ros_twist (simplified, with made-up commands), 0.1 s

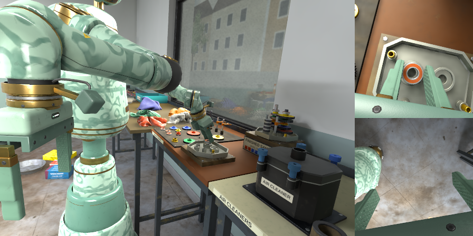R 141 -580 165, 0 0 -100, 0 -100 0, 110. L 520 -3 62, 46 19 -87, 38 -93 0, 30. Base. Camera 322 -858 338, 5 98 -21, 100 -4 6

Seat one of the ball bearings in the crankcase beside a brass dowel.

right_twist: {linear: {x: 0.000, y: 0.000, z: 0.000}, angular: {x: 0.00, y: 0.00, z: 0.00}}
right_gripper: {position: 0.110}
left_twist: {linear: {x: -0.002, y: 0.002, z: -0.011}, angular: {x: 0.00, y: 0.00, z: 0.00}}
left_gripper: {position: 0.000}
cmd_vel: {linear: {x: 0.000, y: 0.000}, angular: {z: 0.00}}
